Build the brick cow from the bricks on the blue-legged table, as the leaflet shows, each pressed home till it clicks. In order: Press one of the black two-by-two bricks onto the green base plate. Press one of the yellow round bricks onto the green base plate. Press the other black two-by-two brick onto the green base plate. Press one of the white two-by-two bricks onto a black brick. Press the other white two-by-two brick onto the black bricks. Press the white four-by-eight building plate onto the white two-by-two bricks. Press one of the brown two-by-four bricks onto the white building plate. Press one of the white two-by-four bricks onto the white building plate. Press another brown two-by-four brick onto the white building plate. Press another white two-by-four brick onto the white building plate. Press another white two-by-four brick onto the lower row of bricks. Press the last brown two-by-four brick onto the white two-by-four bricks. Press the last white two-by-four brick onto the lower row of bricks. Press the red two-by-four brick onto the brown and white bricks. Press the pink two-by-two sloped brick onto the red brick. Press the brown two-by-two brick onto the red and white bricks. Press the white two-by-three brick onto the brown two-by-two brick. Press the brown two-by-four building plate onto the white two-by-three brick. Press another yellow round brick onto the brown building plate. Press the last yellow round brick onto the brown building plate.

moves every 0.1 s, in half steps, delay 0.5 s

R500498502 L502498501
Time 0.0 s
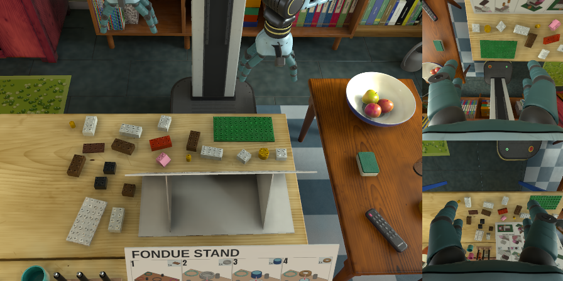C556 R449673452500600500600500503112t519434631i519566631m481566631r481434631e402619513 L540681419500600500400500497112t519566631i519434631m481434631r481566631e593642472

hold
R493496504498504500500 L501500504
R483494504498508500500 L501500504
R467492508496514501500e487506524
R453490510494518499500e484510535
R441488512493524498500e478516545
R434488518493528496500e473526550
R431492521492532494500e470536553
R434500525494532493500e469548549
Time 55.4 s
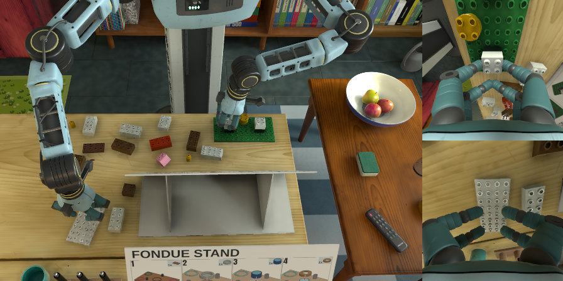C556 R423743349500600500597500475024t519479609i519520609m481520609r481479609e406669421 L516741425480598501500501400024t519520630i519479631m481495625r481505625e597673450

R500534502 Lt500503500i500497500m500497500r500503500
R500526502 L502500504t500505500i500496500m500496500r500504500
R502516504 Lt500508501i500494500m500486503r500515503
R502510504t500505500i500495500m500495500r500505500 Lt500507501m500484504r500517504
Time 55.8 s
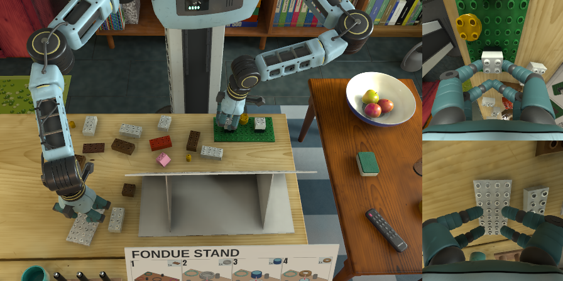C556 R423746349500600500597500476024t519479609i519520609m481520609r481479609e407670421 L516741425480598501500501400025t519520630i519479631m481495626r481505626e597673450

Lt500503501i500498500m500485504r500516504
Rt500505500i500495500m500495500 L500500502m500490502r500510502
Rt500505500i500495500m500495500r500504500 Lm500494501r500506501
Rt500501500i500495500r500504500 Lm500496501
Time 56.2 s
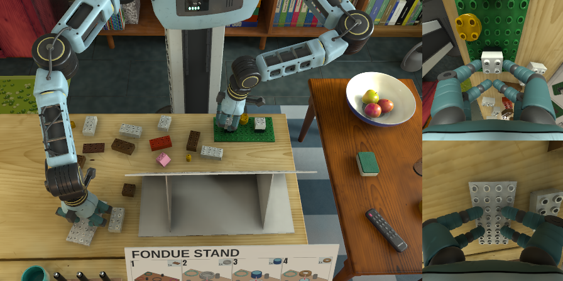C556 R423752349500600501597500476024t519480609i519520609m481520609r481480609e409673420 L516741425479598501500501400033t519524630i519475631m481491626r481509626e598673451

Ri500501500m500496500r500505500
Rt500503498i500496497m500496498r500504498
Rt500506495i500492493m500492494r500508494
R500502502t500508494i500488491m500488491r500511491 L500498500
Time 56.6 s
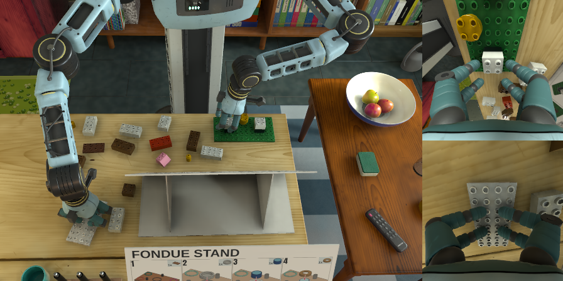C556 R423753349500600500597500476015t519484609i519515609m481515609r481484609e409673420 L516741425479598501500501400041t519529631i519472631m481475630r481525630e598673451

R500492502i500488492r500511492 L500490500498500500500
R502480508500498500500 L504478500t500506500i500494500m500494500r500507500
R507456534500494500500 L520456495498502500500t500516500i500484500m500484500r500517500
R517436569500488500500e426456545 L544436488498504500500
R525434607500476500500 L577438473500508500500r500511500
R532442637500462500500 L606452461500510500500
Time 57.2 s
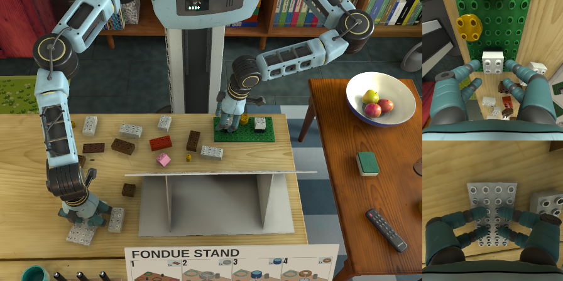C556 R423753349500600500597500476014t519485609i519515609m481515609r481485609e409673421 L516741425479598501500501400040t519528631i519472631m481472631r481527631e598673451

R540456650502450500500 L624470453500512500500
R551466652502442500500 L632480450500512500500
R566474645504438500500 L634492450500512500500m500499500
R580480639504438500500 L632498450500512500500
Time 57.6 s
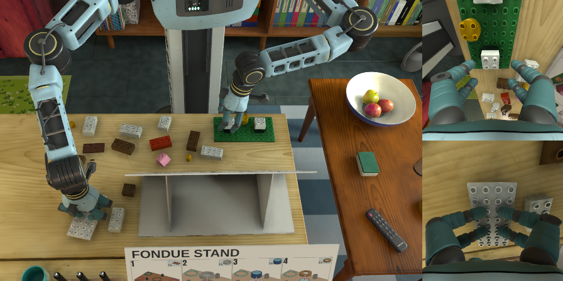C556 R424747353500600500598500479014t519485609i519515609m481515609r481485609e402670424 L519735424479598500500500400064t519541631i519461631m481461631r481539631e601670452

R598484628504438498500 L624506453500512498500
R611490619504438498500 L612512459500512498500e515494521
R623494609504438500500 L587522468500510498500
R630498599502438500500e549518436 L561526477498508498500
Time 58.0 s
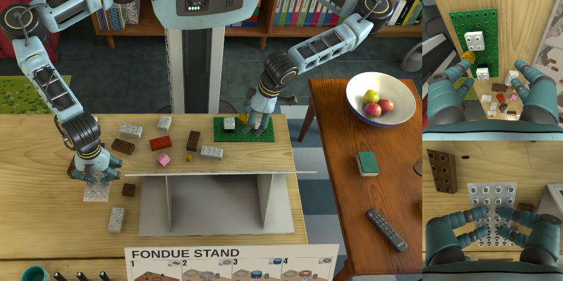C556 R430739377499600498600501505014t519485609i519515609m481515609r481485609e388664438 L538728416479598501493500400072t519544631i519456631m481457631r481543631e611666461

R636500588502438500500e567520419 L536524488
R642500580502436498500 L516516495
R647498570502436498500 L506508500
R651496560502436498500
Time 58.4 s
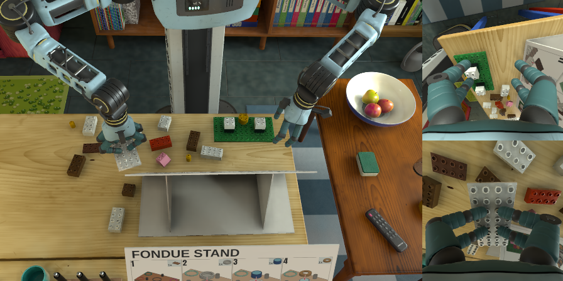C556 R446736398500600499591501540014t519485609i519515609m481515609r481485609e385663442 L559728408479598503486500401072t519544631i519456631m481456631r481543631e616665468

R654492547500438498500
R658490537500438498500e657512431
R659488523500438498500
R659490513500438498500
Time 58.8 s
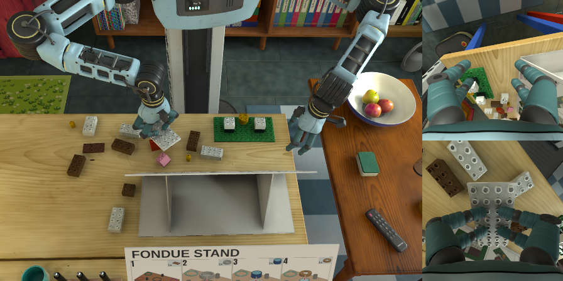C556 R468736414499600500571501571014t519485609i519515609m481515609r481485609e395667429 L567732405479598504482500402072t519544631i519456631m481456631r481543631e616665469

R650494506500444498500
R636502504500452498500
R606512501500466498500
R576520501500478498500
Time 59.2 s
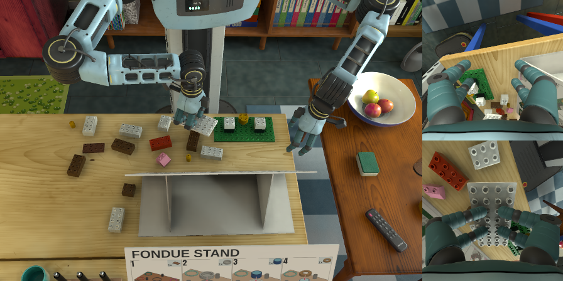C556 R494735422499600500540500591014t519485609i519515609m481515609r481485609e419671415 L568733405480598503482500402072t519544631i519456631m481456631r481543631e616666469

R542522500
R520518501
hold
hold
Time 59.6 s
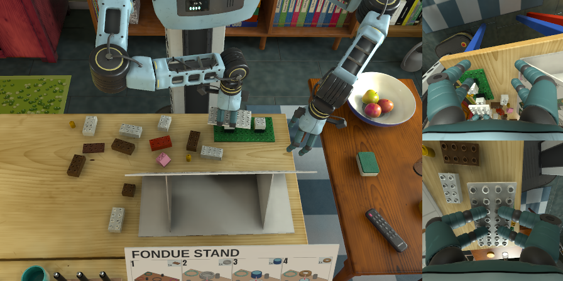C556 R520735423499600500508500600014t519485609i519515609m481515609r481485609e446672411 L568733405480598503482500402072t519544631i519456631m481456631r481543631e616666469

R498500502498500498500
hold
hold
hold
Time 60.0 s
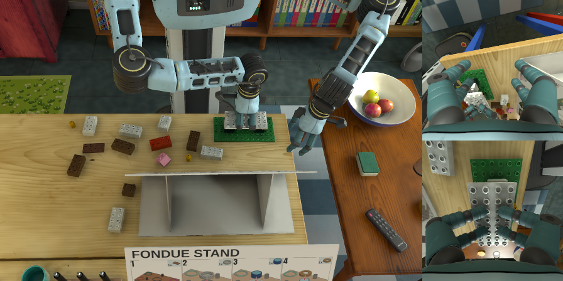C556 R530738423499600501499499600014t519485609i519515609m481515609r481485609e456674412 L568733405479598503482500402072t519544631i519456631m481456631r481543631e616666469

hold
hold
R496500498 L496498500
R494500498t500507496m500488491 L494498500
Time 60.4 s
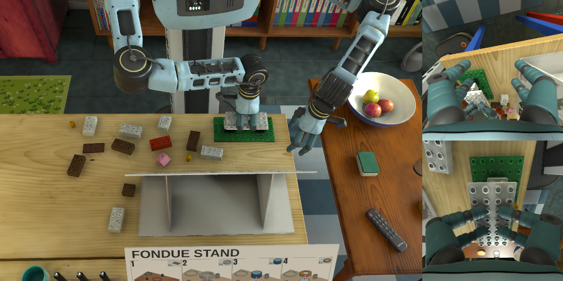C556 R531739423500600500498500600014t519485609i519515609m481515609r481485609e456674412 L568733405479598503482500402072t519544631i519456631m481456631r481543631e616666469

hold
hold
R498498502
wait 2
R498500502
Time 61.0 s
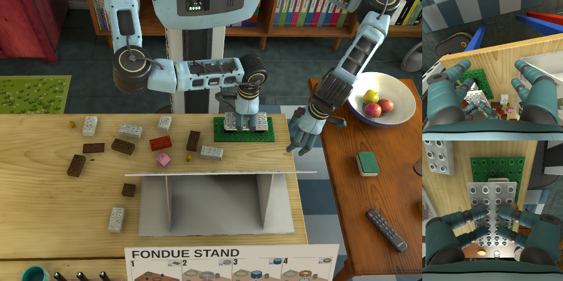C556 R530739423500600500499500600014t519485609i519515609m481515609r481485609e455674412 L568733405479598503482500402072t519544631i519456631m481456631r481543631e616666468

R498502502
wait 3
R496502510
R497504518
R497502516
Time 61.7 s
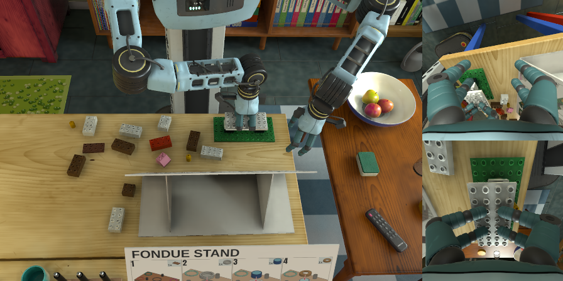C556 R530739423500600500498500600014t519485609i519515609m481515609r481485609e455674412 L567733405479598503482500402072t519544631i519456631m481456631r481543631e616666468

R496500510
R496502504
R498504502
R498506502
R498508502
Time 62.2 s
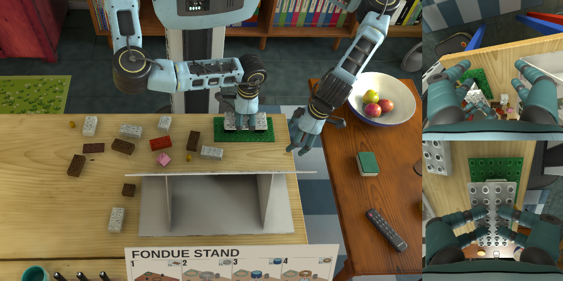C556 R530740424500600500498500600014t519485609i519515609m481515609r481485609e455674412 L567733405479598503482500402072t519544631i519456631m481456631r481543631e616666468

R498512502
R498514502
R498520502
R498524502
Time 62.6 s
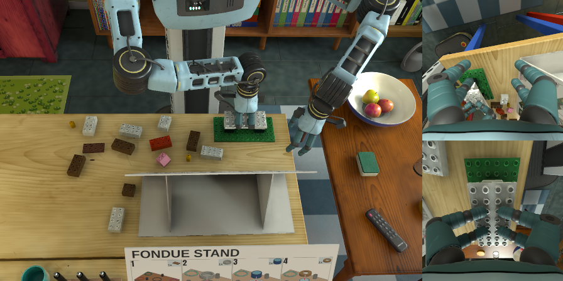C556 R530740425500600500499500600014t519485609i519515609m481515609r481485609e455675412 L567733405479598503482500402072t519544631i519456631m481456631r481543631e616666468

R498526502
R498526502t500508495m500489493
hold
L500500500
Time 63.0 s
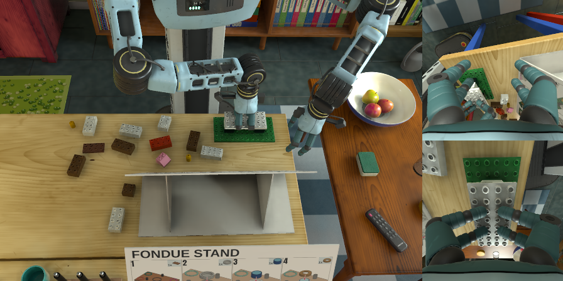C556 R530741425500600500498500600014t519485609i519515609m481515609r481485609e455675413 L567733405479598503482499402072t519544631i519456631m481456631r481543631e616665468

hold
hold
R498510500
R498500500t500506497i500491496m500492496r500509496
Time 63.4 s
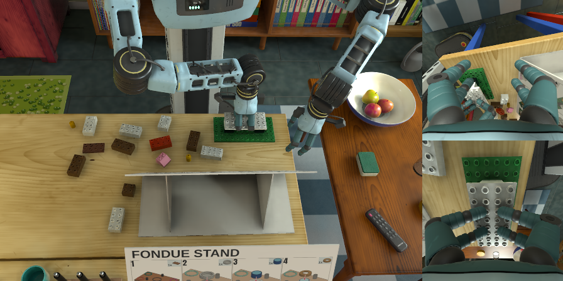C556 R530742425500600499498501600014t519484609i519515608m481515608r481484608e455676413 L567733405480598503482499402072t519544631i519456631m481456631r481543631e616666468

R498498500t500502499i500497499m500497499r500503499
Rt500499500i500501500m500501500r500499500
Rt500497500i500503500m500503500r500497500
hold
Rr500498500
Ri500502500
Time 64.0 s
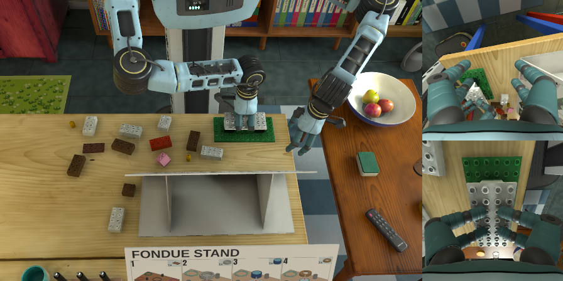C556 R530742425500600500498500600014t519484608i519515608m481515608r481484608e455676413 L567733405479598503482500402072t519544631i519456631m481456631r481543631e616666468

R498494502i500502500
R498486502m500501500
R498472502
R496458502m500501501r500499501
R498454502t500499501i500501501m500501501e498476494
R498458502e498476494
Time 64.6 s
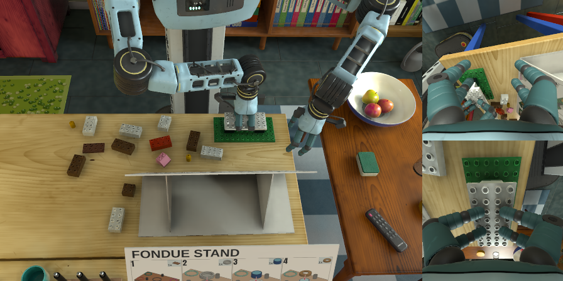C556 R530742425500600500498500600019t519482608i519517608m481517608r481482608e455676413 L567733405479598503482500402072t519544631i519456631m481456631r481543631e616666468

R498470502
hold
R498492500
hold
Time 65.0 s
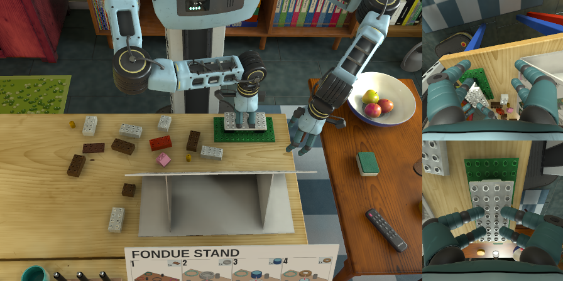C556 R530738425500600500498500600021t519481608i519519608m481518608r481482608e455674412 L567733405479598503482500402072t519544631i519456631m481456631r481543631e616666468

hold
hold
Rm500501501r500499501
Rt500495507i500505507m500506508r500494508
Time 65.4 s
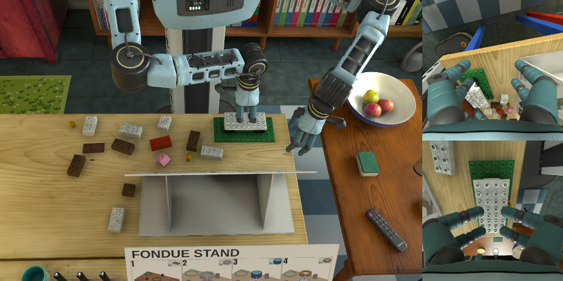C556 R530732426500600500498500600022t519481609i519519609m481519609r481481609e455671411 L567733405479598503482500402072t519544631i519456631m481456631r481543631e616666468

Rt500481518i500520519m500520519r500480519
Rt500466521i500536522m500536522r500464522
Rt500461515i500537516m500537516r500463516
Rt500474506i500531506m500531506r500469506
Rt500485500i500517500m500517500r500483500
hold
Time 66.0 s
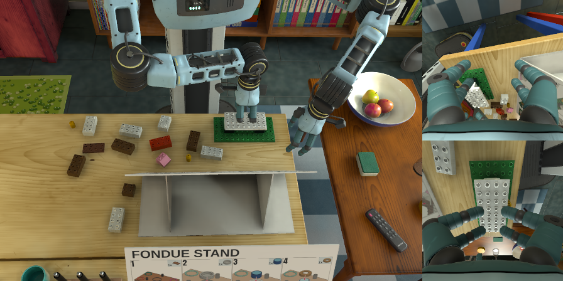C556 R530732425500600500498500600024t519480611i519520610m481520610r481480610e455671411 L567733405479598503482500402072t519544631i519456631m481456631r481543631e616666468

hold
R490494498t500505500i500495500m500495500r500505500
R476490495500502500500t500512500i500489500m500489500r500511500
R441490484500504500500i500489500m500489500r500511500
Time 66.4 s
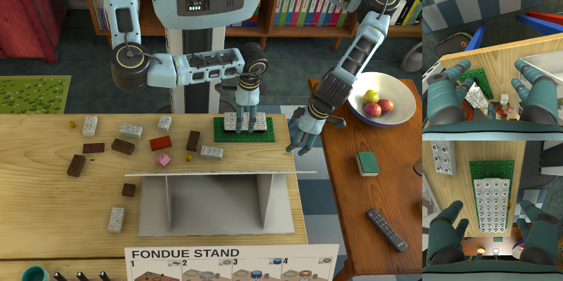C556 R530732425500600500498500600103t519439632i519558632m481558632r481442632e455671411 L567733405479598503482500402072t519544631i519456631m481456631r481543631e616666468

R405492474500510500500t500510499i500490499m500490499r500510499
R372494463500528500500t500510499i500490499m500490499r500510499
R352498458500546500500t500510500i500489500m500490500r500511500
R342502457502562500500t500511500i500488500m500489500r500512500e343490529
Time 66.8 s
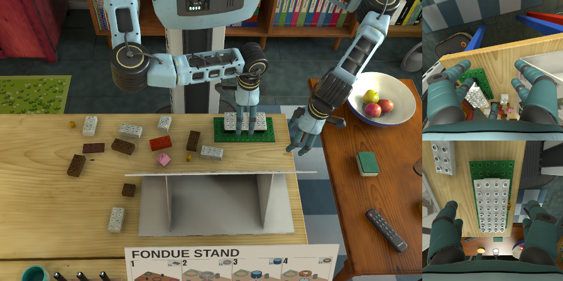C556 R530732425500600500498500600112t519435632i519565631m481565631r481435631e455671411 L568733405479598503482500402072t519544631i519456631m481456631r481543631e616666468

R340506457502570502500t500512500i500488500m500488500r500512500e342488545
R340506455500574502500t500511500i500488500m500489500r500511500e350486560
R340508455500576502500t500512500i500488500m500489500r500512500e361484574
R340508455500578502500t500505500i500490500m500489500r500510500
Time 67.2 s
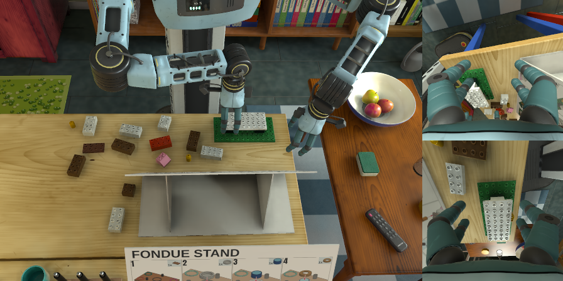C556 R516730421500600500505500600086t519449631i519552631m481551631r481449631e441670410 L567733405479598503482500402072t519544631i519456631m481456631r481543631e616666468

R340508455500578502500t500505500i500495500m500495500r500505500
R340506455500578502500t500503500i500496500m500495500r500504500
R340506455500576502500t500506499i500494499m500494499r500506499
R340508457500576502500t500501500i500499500m500498500r500501500
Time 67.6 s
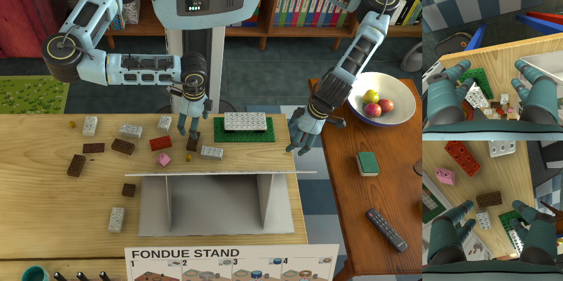C556 R490731413501600500542500591059t519463631i519538631m481539631r481462631e413668417 L567733405479598503482500402072t519544631i519456631m481456631r481543631e616666468

R340508455500576502500r500501500
R342510455500576502500t500499500i500501500m500501500r500499500
R344512457500576502500
R354518460500570502500
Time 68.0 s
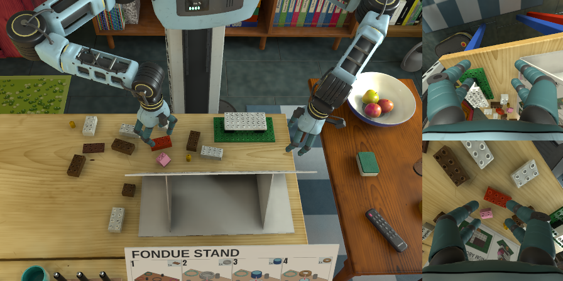C556 R463732405501600500578499563043t519470631i519530631m481530631r481470631e392665433 L567733405479598503482500402072t519544631i519456631m481456631r481543631e616666468

R368522464500560502500
R397526472498540502500
R425528479498522502500
R458524490
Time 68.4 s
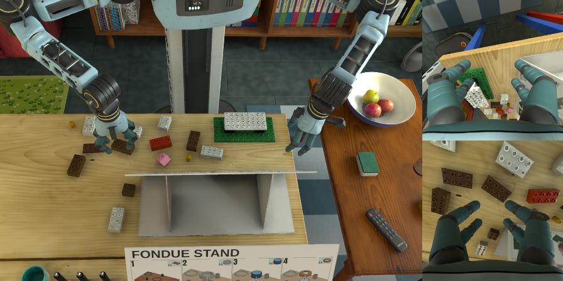C556 R436734397501600500597499523040t519472631i519528631m481528631r481472631e381661449 L567733405479598503482500402072t519544631i519456631m481456631r481543631e616666468

R480516495
hold
R500504500
hold
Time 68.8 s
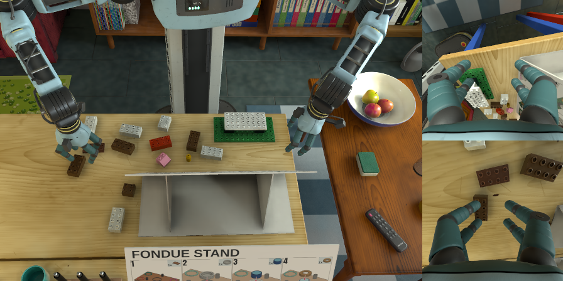C556 R413738391501600501599499486039t519472631i519528631m481528631r481472631e378660455 L567733405480598503482500402072t519544631i519456631m481456631r481543631e616666468

hold
R500498502
hold
hold
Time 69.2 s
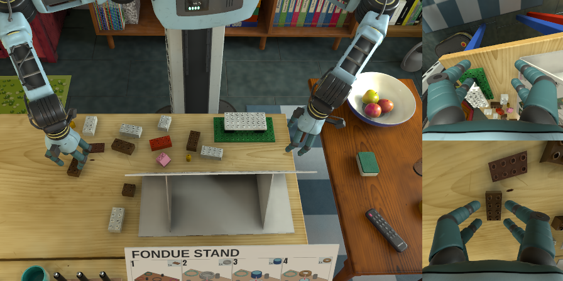C556 R407741389500600500598500483039t519472631i519528631m481528631r481472631e378660455 L567733405480598503482500402072t519544631i519456631m481456631r481543631e616666468

hold
hold
R504498504
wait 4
R502512502
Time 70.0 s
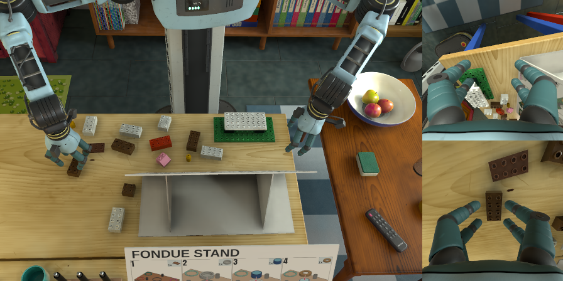C556 R407742389500600500599500483039t519472631i519528631m481528631r481472631e378660455 L567733405480598503482500402072t519544631i519456631m481456631r481543631e616666468

R504526502
R504532502
R502528502
R502518502
R502510502t500505500i500495500m500495500r500505500
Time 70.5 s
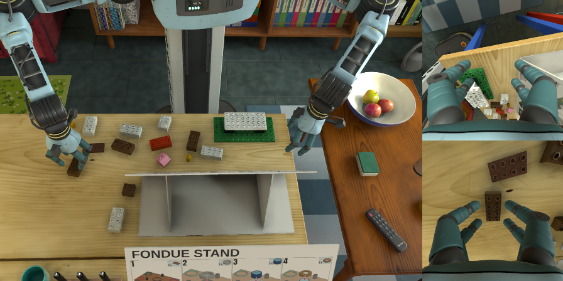C556 R407742389500600500599500483039t519472631i519528631m481528631r481472631e378660455 L567733405480598503482500402072t519544631i519456631m481456631r481543631e616666468

hold
Rm500495500r500505500
Rm500498500r500502500
Rt500503499i500495499m500495499r500505499
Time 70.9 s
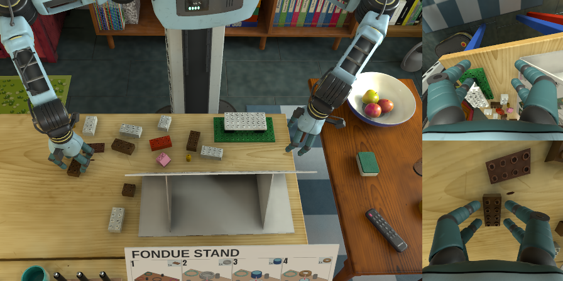C556 R408746389500600500598500483039t519472631i519528631m481528631r481472631e379661454 L567733405480598503482500402072t519544631i519456631m481456631r481543631e616666468

Rt500507498i500490497m500490497r500510497
R500496502t500509498i500487496m500487496r500513496
R500488502
R506476504t500507498
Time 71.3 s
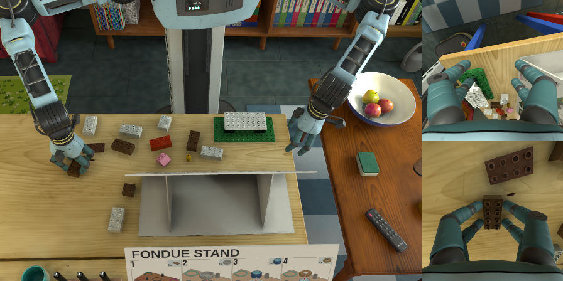C556 R408748389500600500599500483031t519477631i519524631m481524631r481476631e379661453 L567733405480598503482500402072t519544631i519456631m481456631r481543631e616666468

R528452511500498500500
R557430520500494500500
R593428532500480500500
R622438541500464500500
R642454546500446500500
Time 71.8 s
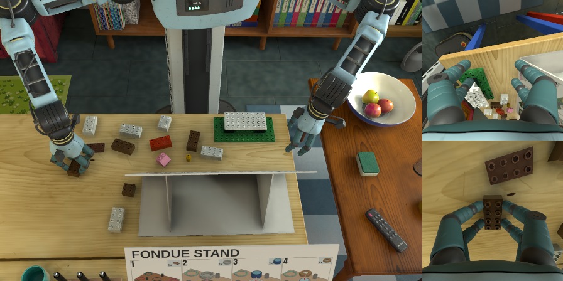C556 R408747389500600500599500483027t519479631i519522631m481522630r481478630e379661453 L567733405480598503482500402072t519544631i519456631m481456631r481543631e616666468

R648466550502436500500e524508441
R652474552502432500500
R652478552500430500500
R652482554500428500500
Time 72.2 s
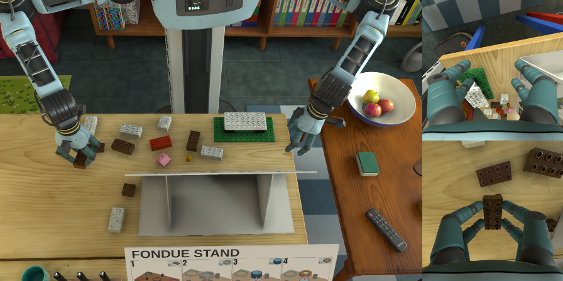C556 R416738392500600500599500487027t519479630i519522631m481522630r481479630e379660455 L567733405480598503482500402072t519544631i519456631m481456631r481543631e616666468

R654482553502428498500
R654484553502430498500e594518398
R652484552500430498500e612510399
R652484554500430498500
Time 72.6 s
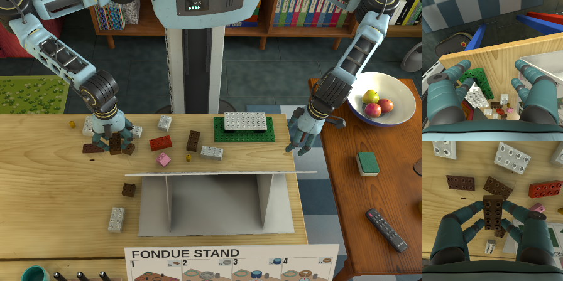C556 R440731399500600500598500521027t519479630i519522631m481522630r481479630e382661447 L567733405480598503482500402072t519544631i519456631m481456631r481543631e616665468

R652482554500430498500
R652484554502430498500
R652486554500430498500
R652490554500430498500
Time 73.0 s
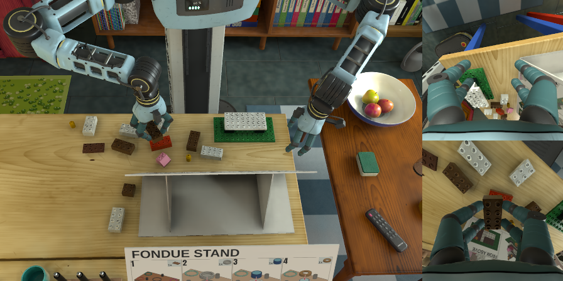C556 R467728408499600500581501559027t519479630i519522631m481522630r481479630e394665430 L567733405480598503482500402072t519544631i519456631m481456631r481543631e616665468

R650496552500430498500
R642508550500440498500e650504494
R626518545500452498500
R594530534500470498500
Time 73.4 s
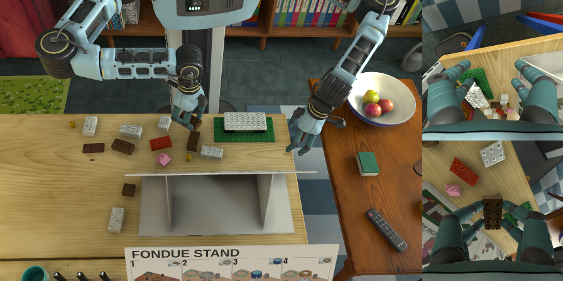C556 R493725416499600500550501587027t519479630i519522631m481522630r481479630e417666415 L567733405480598503482500402072t519544631i519456631m481456631r481543631e616666468

R561538523500484498500
R533534513
R514524505
hold
